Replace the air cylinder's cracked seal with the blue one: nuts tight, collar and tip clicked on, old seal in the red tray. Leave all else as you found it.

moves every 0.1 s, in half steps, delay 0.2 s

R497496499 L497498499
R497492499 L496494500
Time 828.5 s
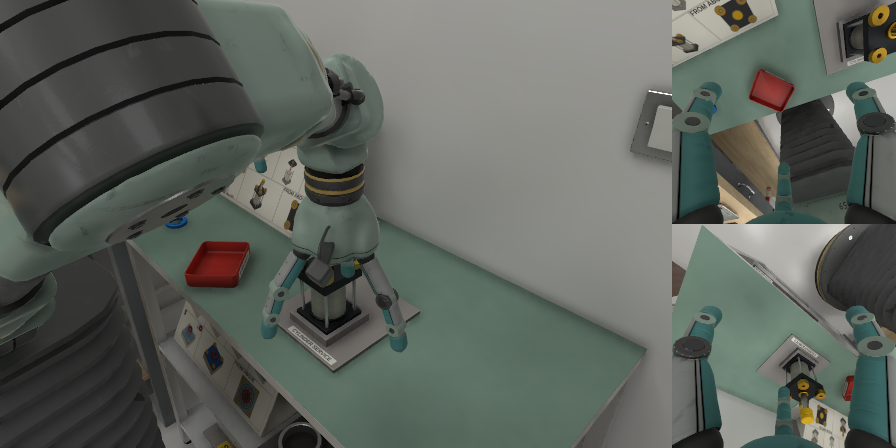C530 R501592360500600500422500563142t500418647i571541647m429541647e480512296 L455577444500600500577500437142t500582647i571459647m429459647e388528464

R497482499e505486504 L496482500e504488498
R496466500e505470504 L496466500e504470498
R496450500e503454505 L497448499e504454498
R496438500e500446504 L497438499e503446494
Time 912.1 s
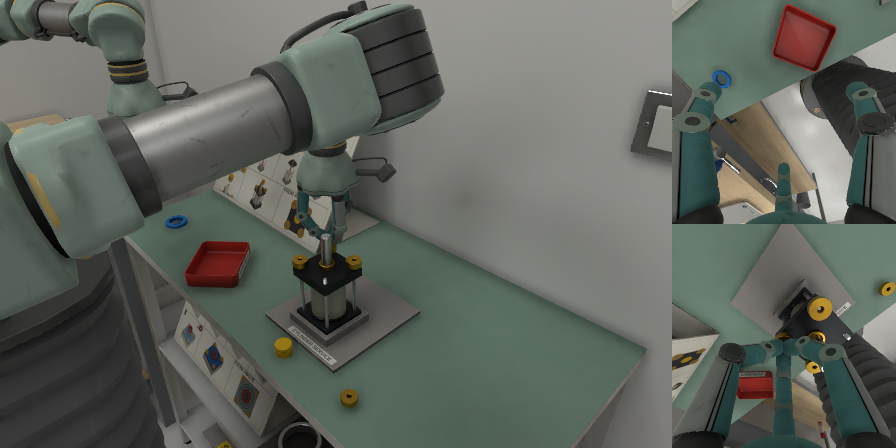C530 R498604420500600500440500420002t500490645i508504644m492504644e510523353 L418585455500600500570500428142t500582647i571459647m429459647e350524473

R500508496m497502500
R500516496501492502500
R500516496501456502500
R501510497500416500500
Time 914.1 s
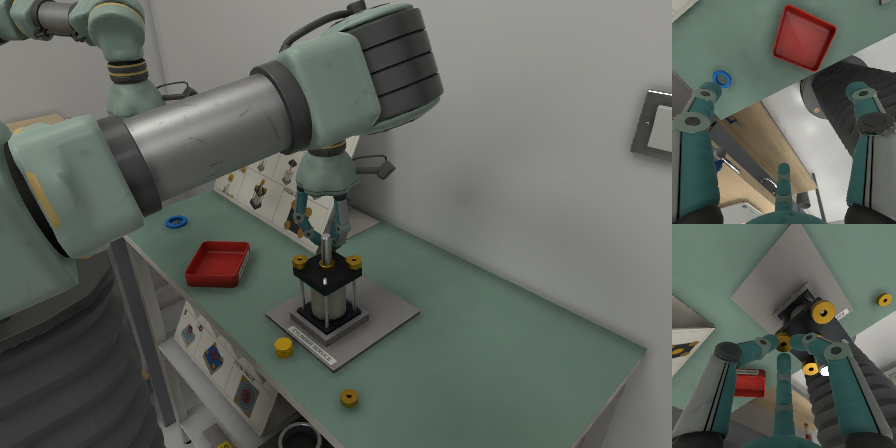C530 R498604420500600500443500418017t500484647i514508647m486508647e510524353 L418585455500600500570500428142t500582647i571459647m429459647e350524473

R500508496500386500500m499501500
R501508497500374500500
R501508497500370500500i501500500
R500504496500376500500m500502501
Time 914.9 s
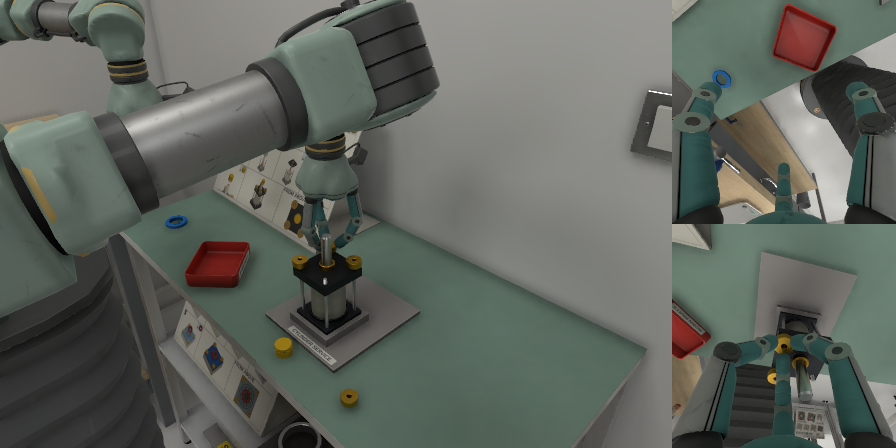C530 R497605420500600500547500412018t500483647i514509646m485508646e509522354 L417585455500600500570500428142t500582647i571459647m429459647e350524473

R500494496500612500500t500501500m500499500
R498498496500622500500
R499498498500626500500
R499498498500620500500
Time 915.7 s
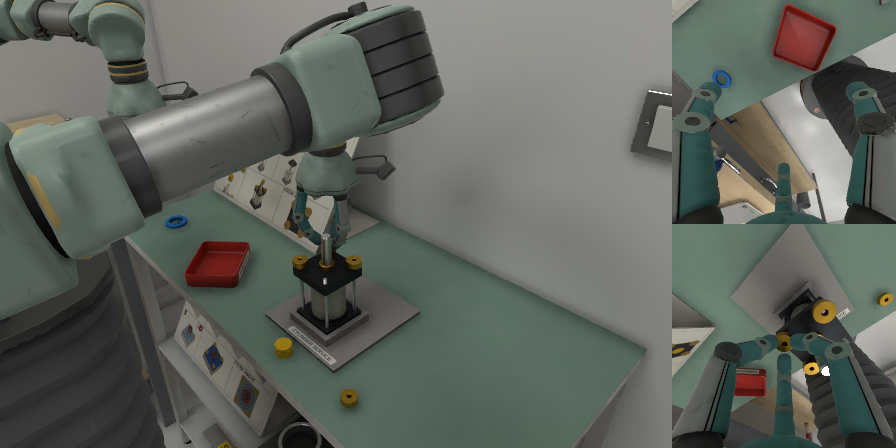C530 R497604420499600500443500418017t500484647i515508646m485509647e511524353 L418585455500600500570500428142t500582647i571459647m429459647e350524473

R500506496500386500500
R500506496500374500500m501500500
R500506496500370500500
R500504496500378500500
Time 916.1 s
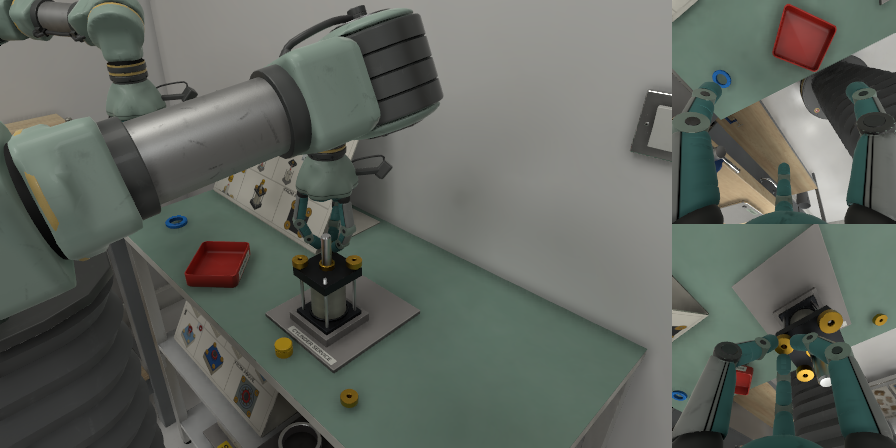C530 R497605420500600500485500401017t500484647i514508646m485508646e510523354 L417585455500600500570500429142t500582647i571459647m429459647e350524473

R500496496500414500500t500499500
R500486496500462500500
R500486496500526500500i500500501
R500488496500580500500
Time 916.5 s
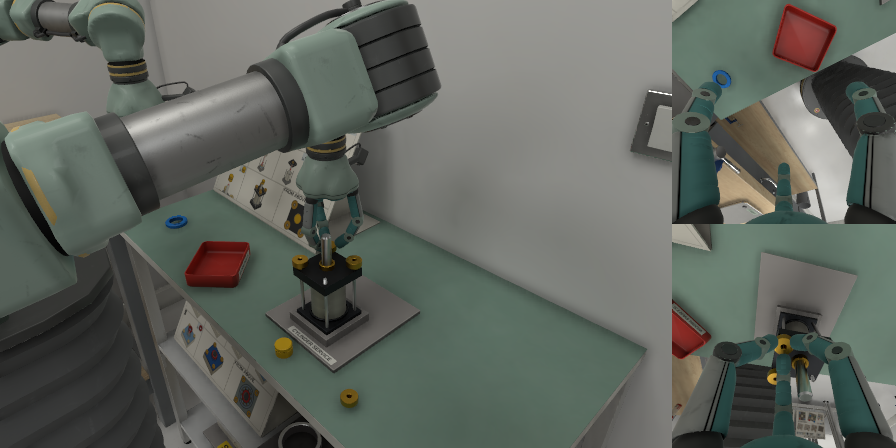C530 R497605420500600500547500412018t500483647i515508646m485508646e510522354 L417585455500600500570500429142t500582647i571459647m429459647e350524473

R498494496500612500500t500501500
R498496496499624498500i499500499
R499498498499626498500
R499498498500620500500e498506505
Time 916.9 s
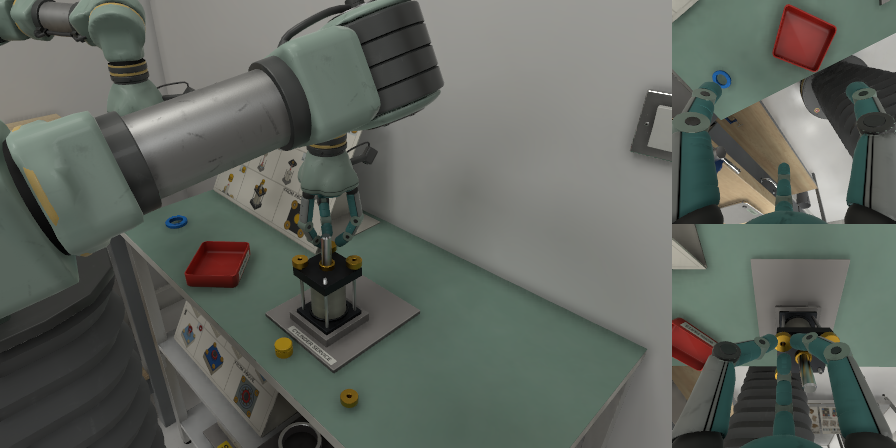C530 R498604420500600500502500400017t500483647i515508647m486508646e510522353 L418585455500600500570500428142t500582647i571459647m429459647e350524473

R499508498500584500500
R500516496500536500500
R500516496500470500500
R500508496500418500500
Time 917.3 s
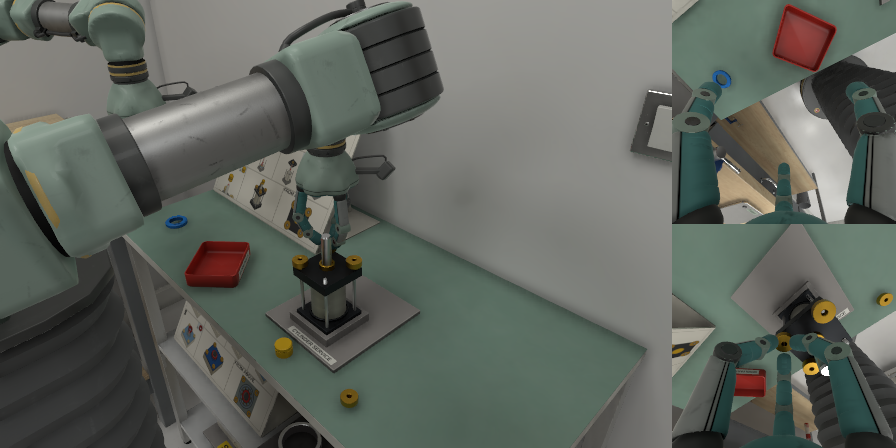C530 R497604420500600500442500418016t500484647i514508646m486508646e510523354 L418585455500600500570500428142t500582647i571459647m429459647e350524473

R500508496500384500500i501500501
R501506497500374500500m500501501
R501506497500372500500
R500506496500378500500
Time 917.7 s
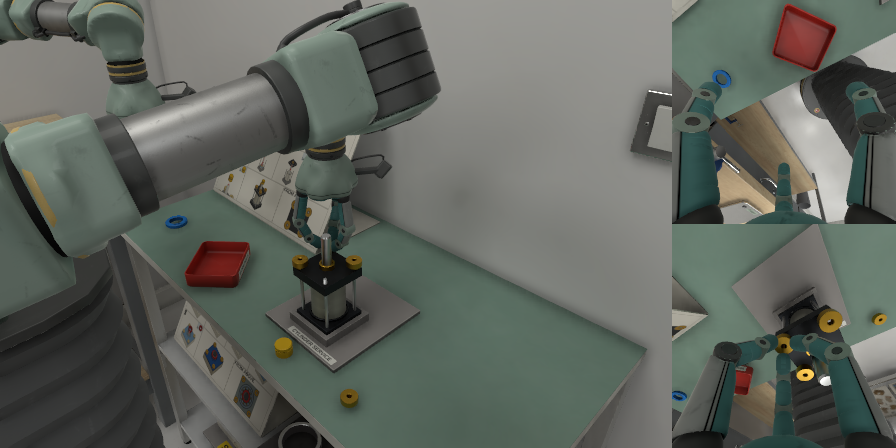C530 R497605420500600500486500401016t500484647i514509646m486507646e510523354 L417585455500600500570500429142t500582647i571459647m429459647e350524473

R500496496500414500500m500502501
R502488495500462500500
R502488495500526500500i501499501
R500490496500580500500i500499500
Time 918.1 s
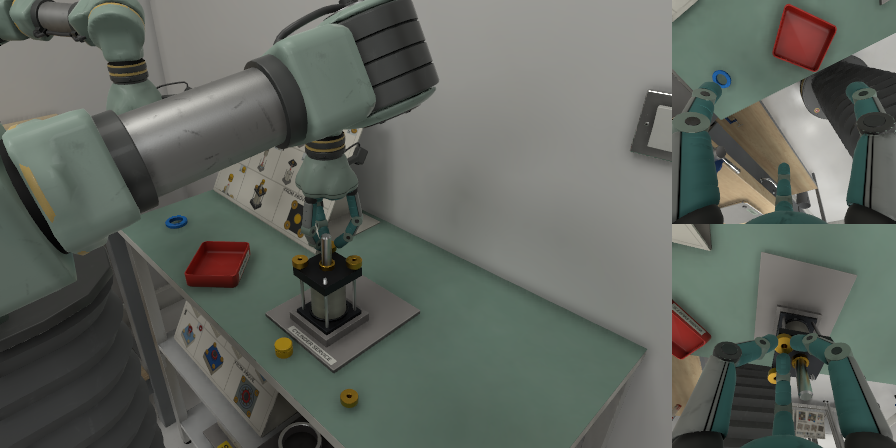C530 R497605420500600500547500412017t500483647i514509647m485508646e509521354 L417585455500600500570500429142t500582647i571459647m429459647e350524473

R498494496500612500500
R498496496500624500500m500499500
R499496498500626500500
R499498498500620500500
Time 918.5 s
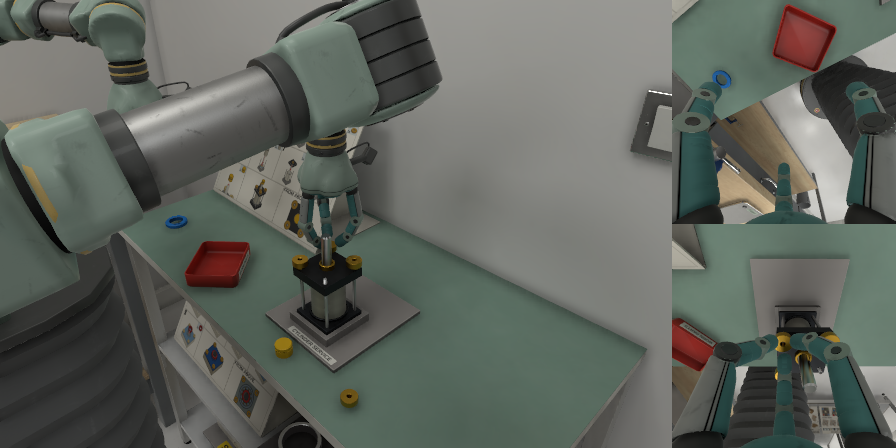C530 R497604420500600500502500400017t500484647i515508647m486509647e510522354 L418585455500600500570500428142t500582647i571459647m429459647e350524473

R501508497500584500500
R500516496500534500500
R500514496502470499500
R500508496502418499500
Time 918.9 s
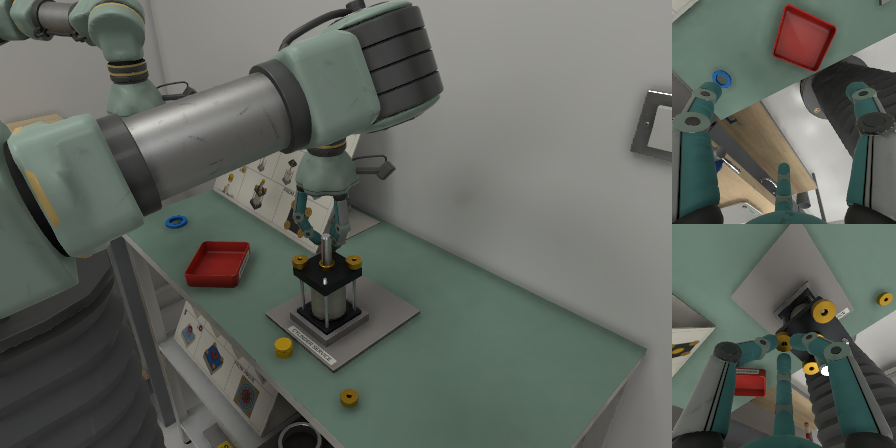C530 R497604420500600500442500418017t500484647i515508647m486508647e510524354 L418585455500600500570500428142t500582647i571459647m429459647e350524473

R500508496500386500500
R501508497500374500500
R501506497500370500500m500502501
R500506496500378500500
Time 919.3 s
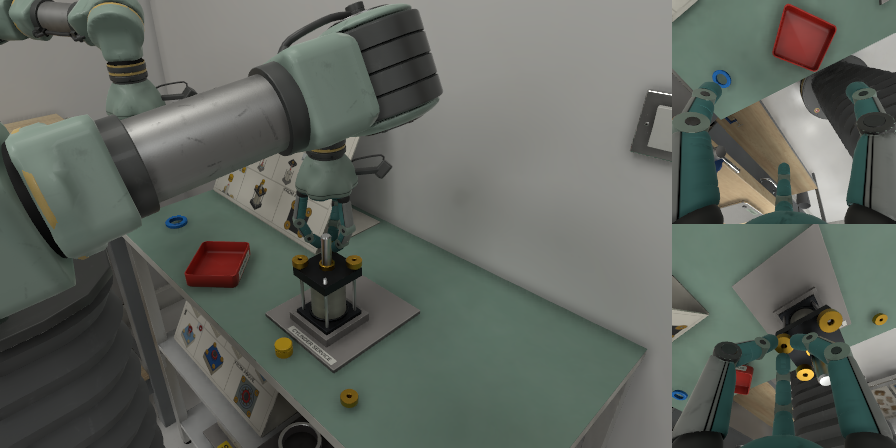C530 R497605420500600500485500401017t500483647i514508647m486507646e510523354 L417585455500600500570500429142t500582647i571459647m429459647e350524473

R500506496500414500500
R500506496500454500500m500503501
Ri500499499
hold
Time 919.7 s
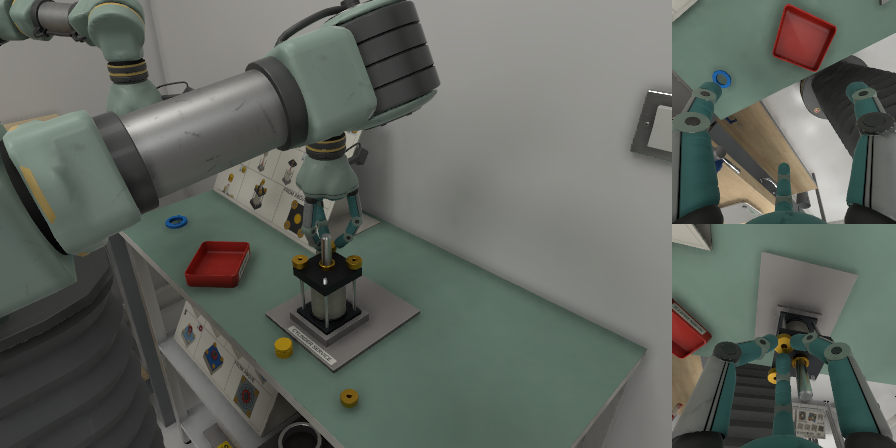C530 R497605420500600500547500412017t500483647i514509647m486507646e510522354 L417585455500600500570500428142t500582647i571459647m429459647e350524473

hold
R500496496i499499500
R502488495500506500500m499503502
R501486497499542498500
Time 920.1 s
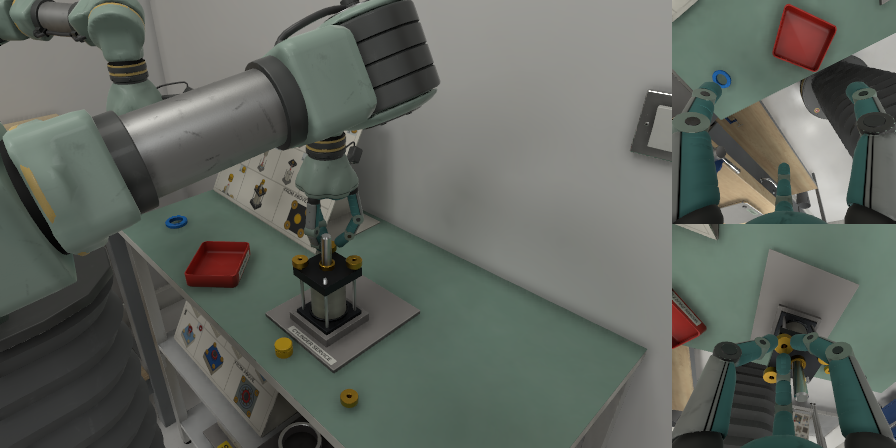C530 R497605420500600500550500414017t500483647i515509646m486508646e510522354 L417585455500600500570500428142t500582647i571459647m429459647e350524473

R501488497499584498500m500501500
R498494496500612500500m501499499
R498496496500624500500m501498499
R498498496500626500500i501500500
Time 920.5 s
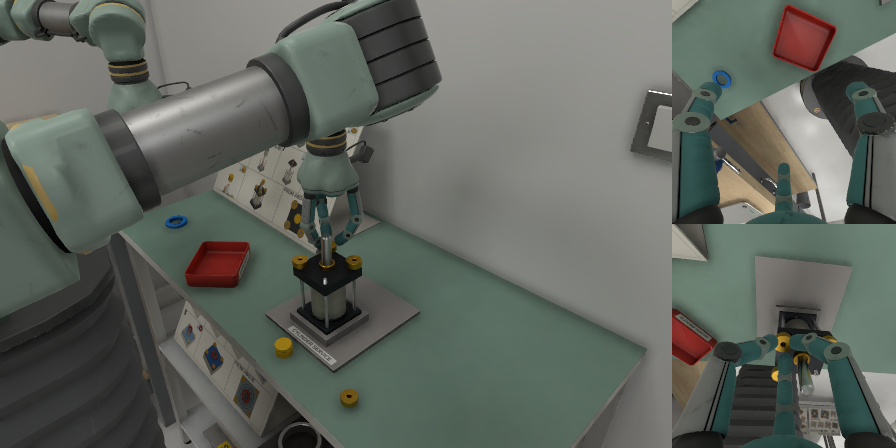C530 R498603420500600500512500401017t500484647i514508646m486510647e510521354 L418585455500600500570500428142t500582647i571459647m429459647e350524473

R500500496499620498500
R501508497500584500500
R501516497500536500500
R498514496500470500500
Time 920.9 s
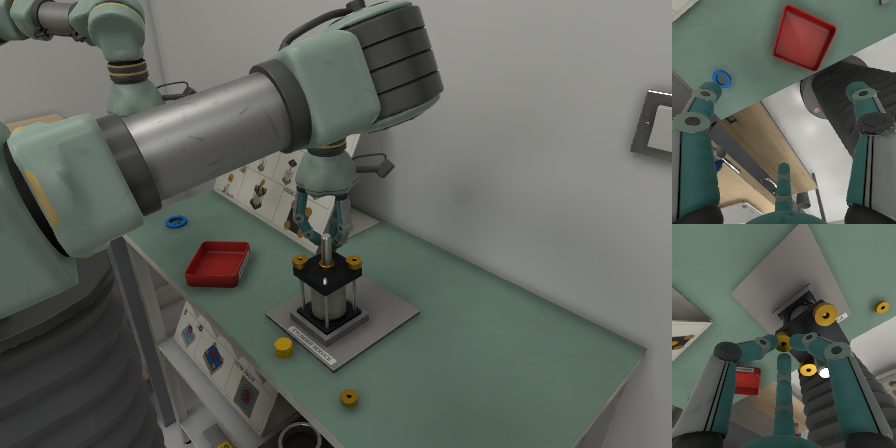C530 R498604420500600500445500416017t500484647i514508646m486508647e510523353 L418585455500600500570500428142t500582647i571459647m429459647e350524473

R500508496502418499500
R500508496500384500500
R502506495500374500500m499501501
R501506497500370500500i500500501m499502501
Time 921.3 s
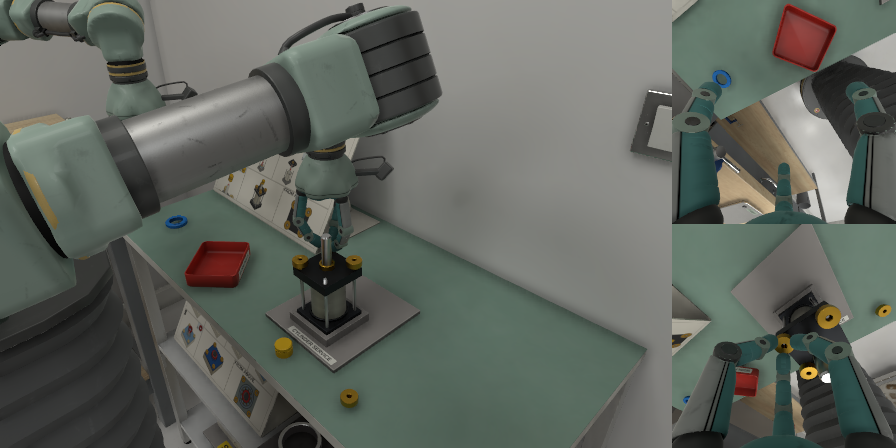C530 R497605420500600500476500403017t500483647i515508646m486507646e510523354 L417585455500600500570500429142t500582647i571459647m429459647e350524473

R500504496500378500500
R500496496500414500500
R500488496500462500500i499500500
R500486496500528500500m500503502
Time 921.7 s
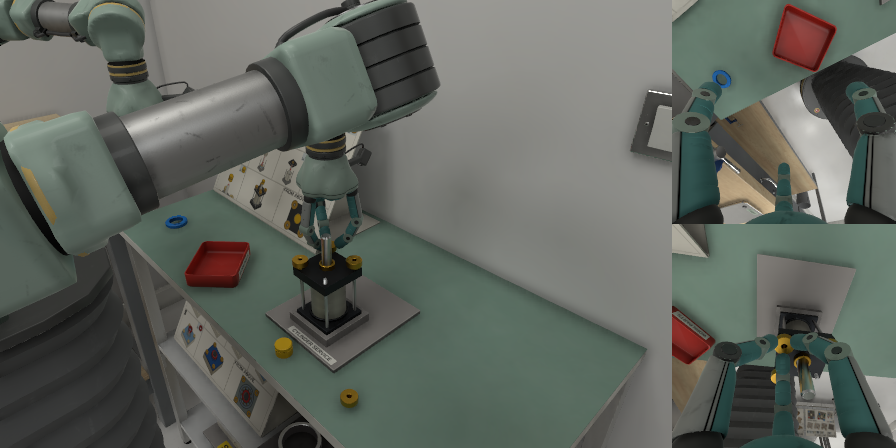C530 R497605420500600500544500410017t500483647i515509647m485507646e510522354 L417585455500600500570500428142t500582647i571459647m429459647e350524473

R500488496500580500500m500501501
R500494496500612500500m501500500e497498504
R498498496499622498500m501499499
R499498498499626498500
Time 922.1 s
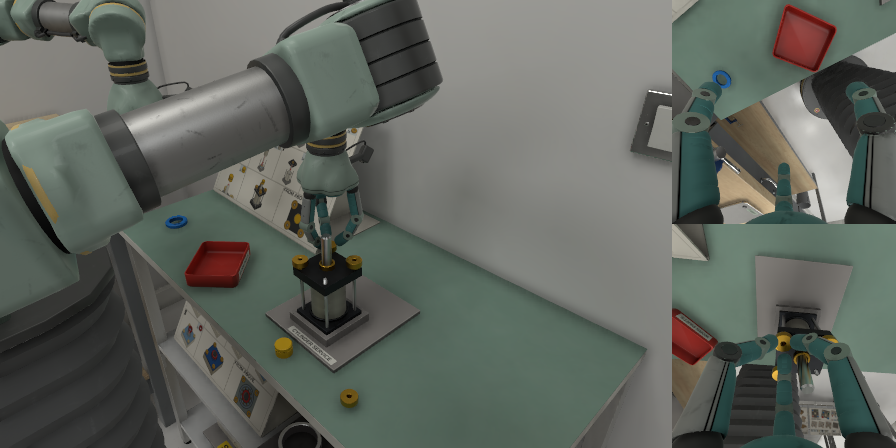C530 R498603420499600500512500401018t500484647i514509647m485509648e510521354 L418585455500600500570500428142t500582647i571459647m429459647e350524473

R499498498500620500500
R501508497500584500500
R500516496500536500500
R500516496500470500500
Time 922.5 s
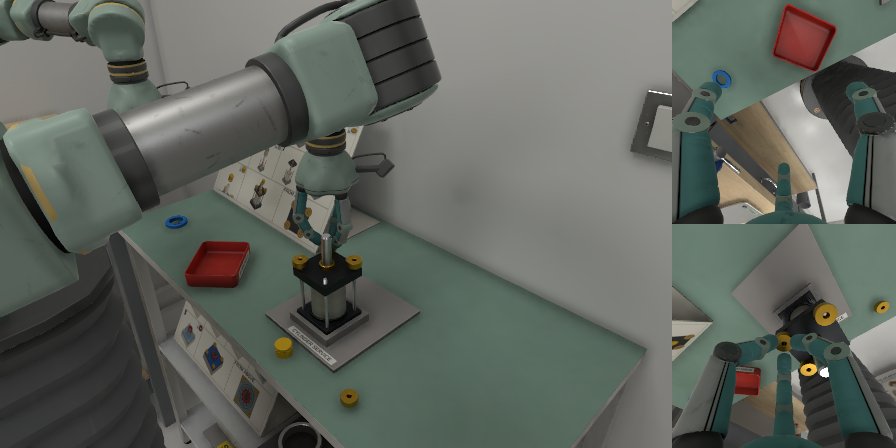C530 R497604420500600500445500416017t500484647i514509647m486509647e510522354 L417585455500600500570500428142t500582647i571459647m429459647e350524473

R500508496502418499500
R500508496500386500500i500499500
R501508497500374500500i501499500m499501501
R501506497500370500500
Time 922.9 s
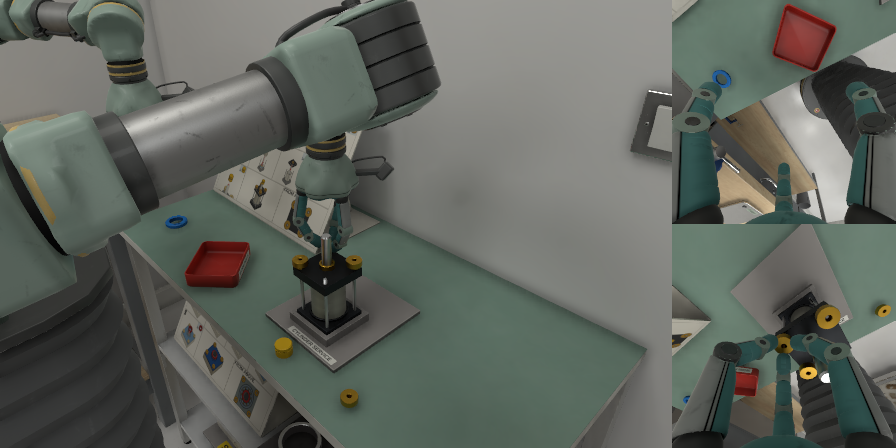C530 R497605420500600500476500403016t500483647i514509647m486507646e510522354 L417585455500600500570500429142t500582647i571459647m429459647e350524473

R500506496500376500500
R500496496500414500500
R500488496500462500500m499502502
R500486496500528500500i500498500
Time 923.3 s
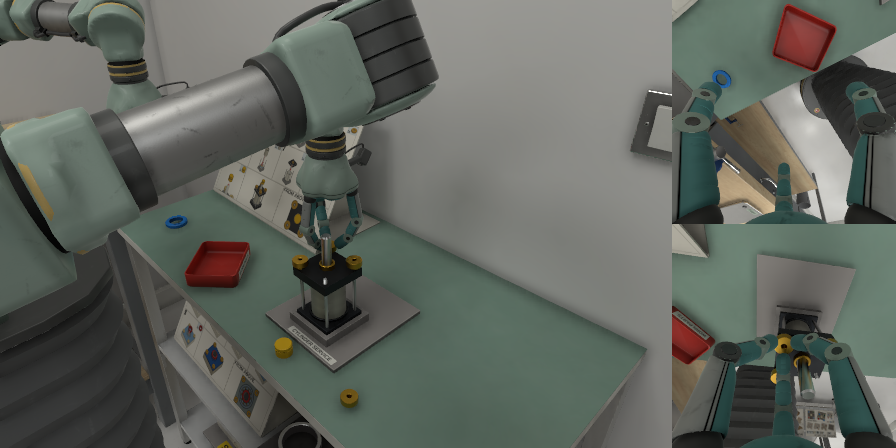C530 R497605420500600500545500411017t500483647i514509647m486507646e509521355 L417585455500600500570500428142t500582647i571459647m429459647e350524473

R500488496500580500500
R500492496500612500500i499500500m501500499
R500496496500624500500i500501500m501499499
R499498498499626498500
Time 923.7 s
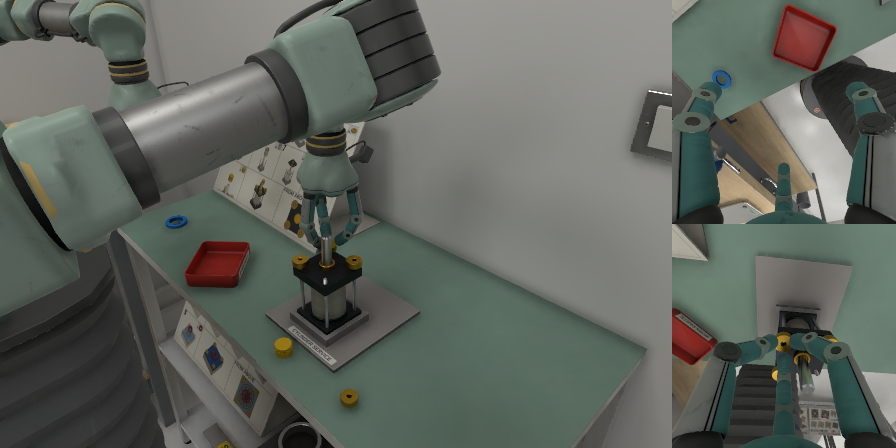C530 R497603420500600500512500401017t500484647i514508647m485509648e509520354 L418585455500600500570500428142t500582647i571459647m429459647e350524473

R499500498499620498500
R499508498500584500500
R500516496500536500500
R500516496500470500500
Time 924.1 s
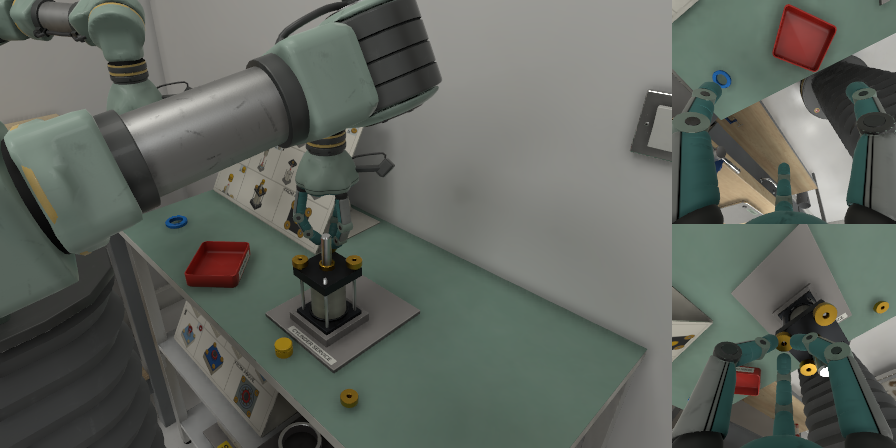C530 R497604420500600500445500417017t500484647i514508647m485508647e510522354 L418585455500600500570500428142t500582647i571459647m429459647e350524473

R500508496502418499500
R500506496500384500500
R500506496500374500500i500499500
R501506497500370500500
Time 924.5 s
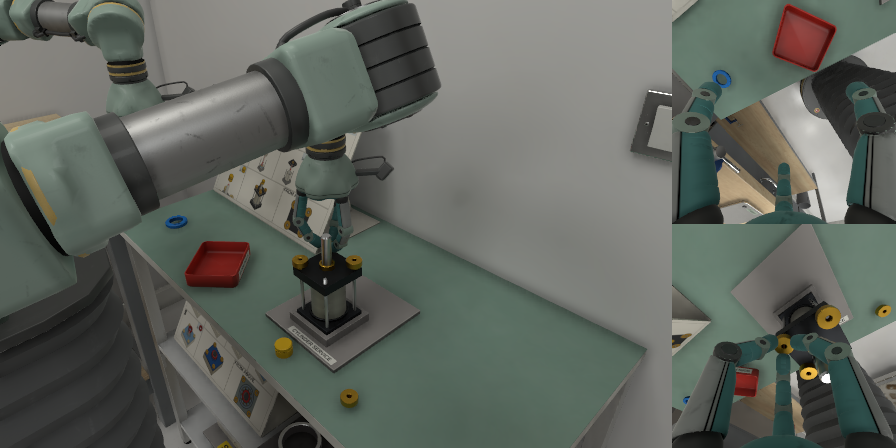C530 R497605420500600500476500403017t500483647i514509647m485507646e510522354 L417585455500600500570500429142t500582647i571459647m429459647e350524473

R500504496500378500500m501502501
R500496496500414500500
R500488496500462500500
R500486496500528500500
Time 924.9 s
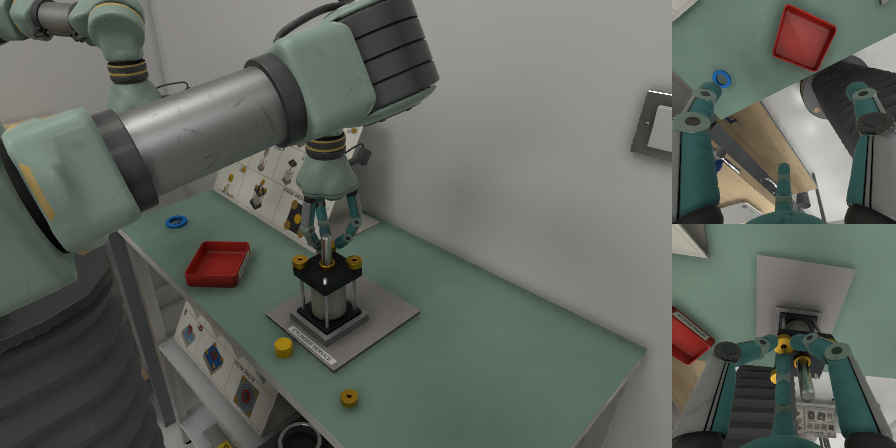C530 R497605420500600500545500410017t500483647i514509647m485507647e509521354 L417585455500600500570500428142t500582647i571459647m429459647e350524473

R500488496500580500500m501501500
R500492496500612500500
R498496496500622500500m500499499
R499498498500626500500
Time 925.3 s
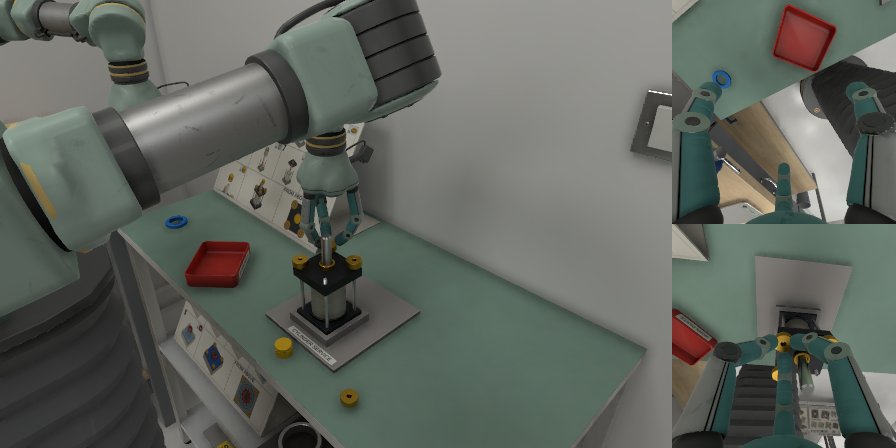C530 R498603420500600500512500401017t500484647i514508647m486509647e509521354 L418585455500600500570500428142t500582647i571459647m429459647e350524473

R499500498500620500500
R501508497500584500500
R500516496500536500500
R500514496500470500500
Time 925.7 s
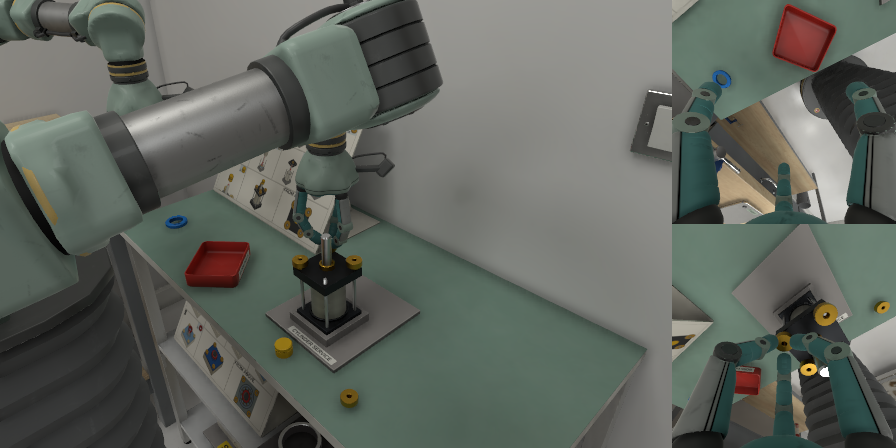C530 R497604420500600500445500416017t500484647i514508647m486508646e510522354 L418585455500600500570500428142t500582647i571459647m429459647e350524473

R500508496500418500500
R500508496500386500500m499501501
R501508497500374500500
R501506497500370500500m499502502
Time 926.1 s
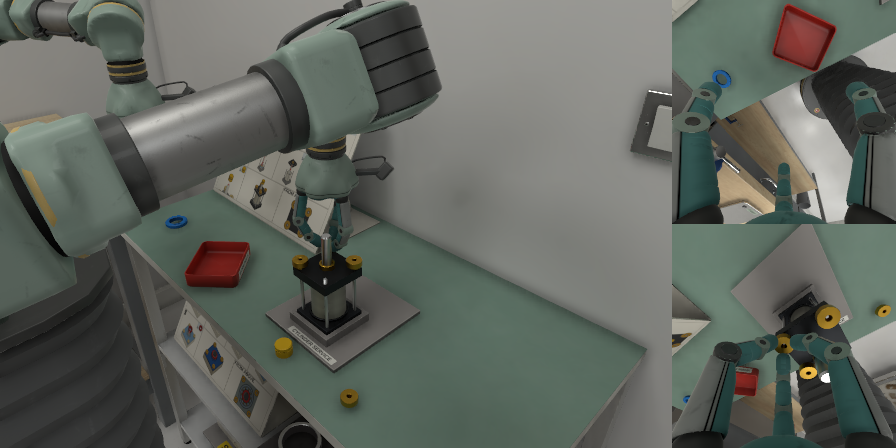C530 R497605420500600500476500403016t500483647i514508647m486507645e510523354 L417585455500600500570500429142t500582647i571459647m429459647e350524473

R500504496500378500500
R500496496502414499500
R500488496500462500500m499503502
R500488496500526500500
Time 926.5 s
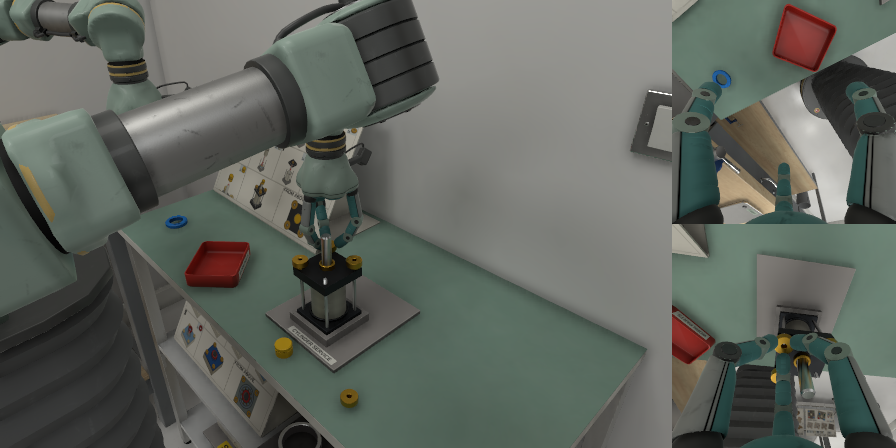C530 R497605420500600500544500410017t500483647i514509647m486507646e509521354 L417585455500600500570500428142t500582647i571459647m429459647e350524473

R500490496500580500500
R500494496500612500500m501499499
R498496496500624500500
R499496498499626498500
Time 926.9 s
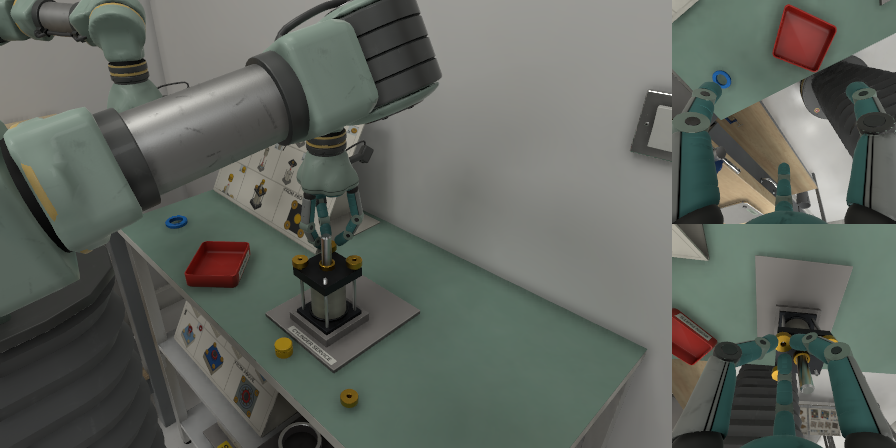C530 R498603420500600500512500401018t500484647i514508647m485510648e510521354 L418585455500600500570500428142t500582647i571459647m429459647e350524473

R499498498499620498500e497502504
R501498497500584500500
R500498496500542500500
hold
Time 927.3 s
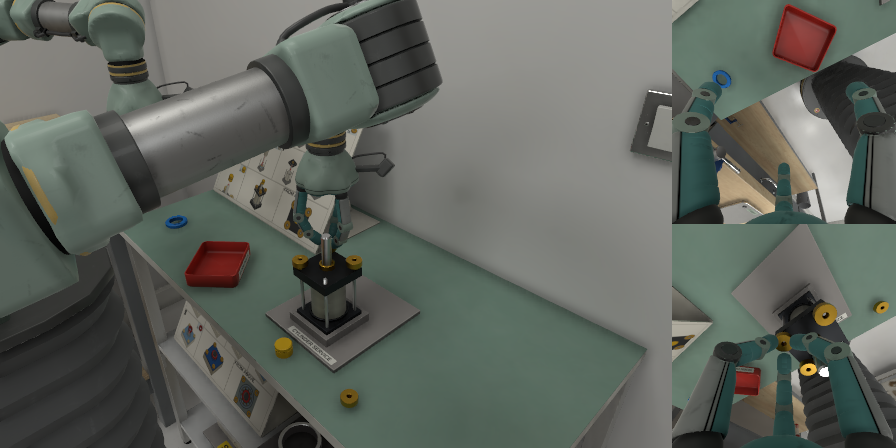C530 R497603420500600500445500417017t500484647i514508647m486509647e510521354 L418585455500600500570500428142t500582647i571459647m429459647e350524473

hold
hold
R499508498
R499516498500492500500
R499516498500456500500
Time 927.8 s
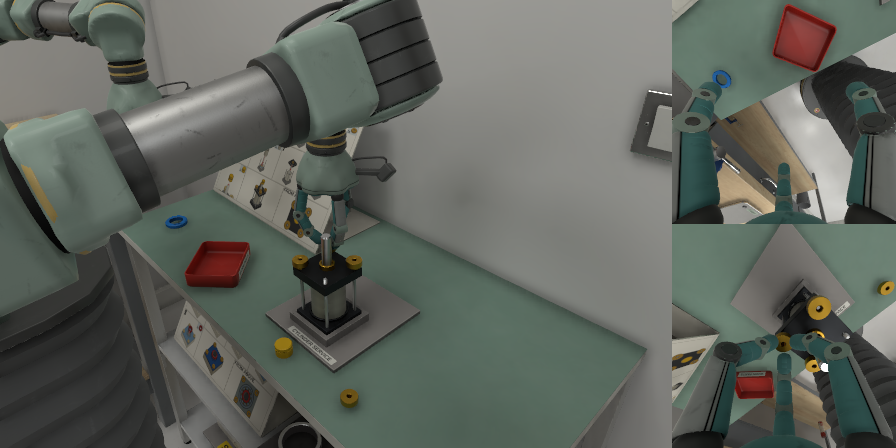C530 R498603420500600500440500420017t500484647i514508647m486509647e510521354 L418585455500600500570500428142t500582647i571459647m429459647e350524473

R501508497502416499500
R502508495502386499500m499500501
R502508495500376500500
R503508496500372500500
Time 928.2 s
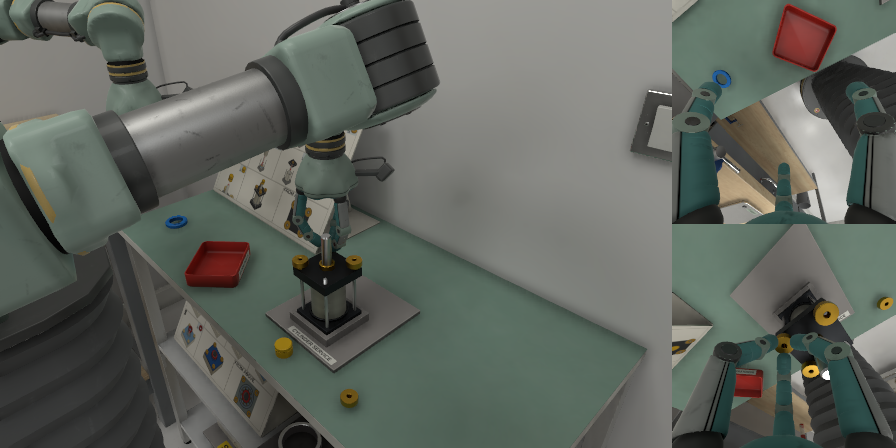C530 R497605420500600500468500405016t500484647i514509647m487508646e510522354 L417585455500600500570500429142t500582647i571459647m429459647e350524473

R501506497500380500500m499502502
R501496497500414500500
R500488496500464500500m499502502
R500488496500528500500
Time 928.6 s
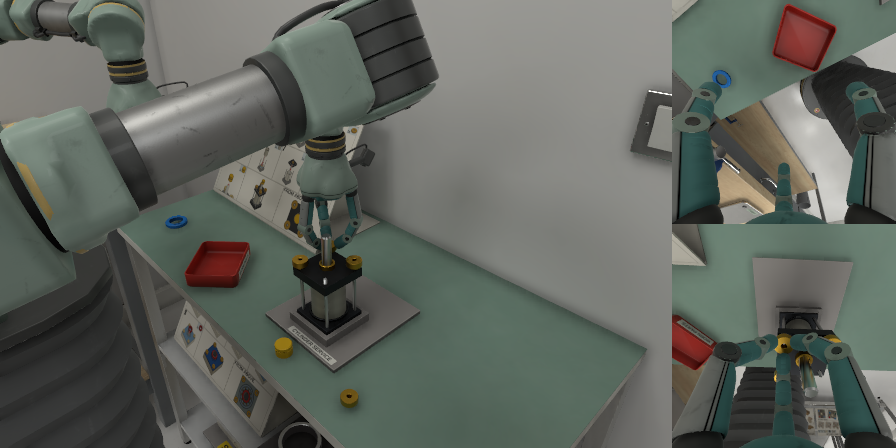C530 R497605420500600500540500408017t500483647i514509647m486507646e509521355 L417585455500600500570500428142t500582647i571459647m429459647e350524473

R500488496500582500500
R500492496500612500500m501500499
R500496496500624500500m501499499
R499498498500626500500
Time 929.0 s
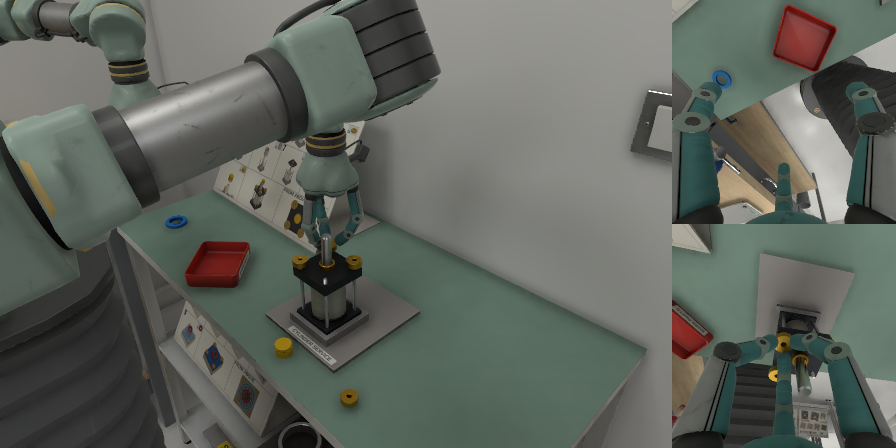C530 R498603420500600500521500402018t500484647i514508647m485509648e509520354 L418585455500600500570500428142t500582647i571459647m429459647e350524473

R499500498500620500500
R499508498500584500500
R500516496500536500500
R500514496500470500500
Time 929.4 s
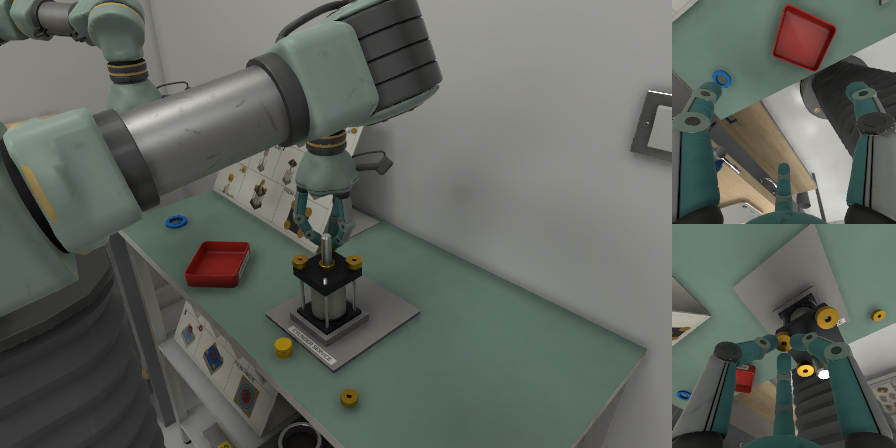C530 R497603420500600500449500414017t500484647i514508647m486508647e510522354 L418585455500600500570500428142t500582647i571459647m429459647e350524473

R500508496500418500500
R500506496500384500500
R501506497500374500500
R501506497500370500500m500502500
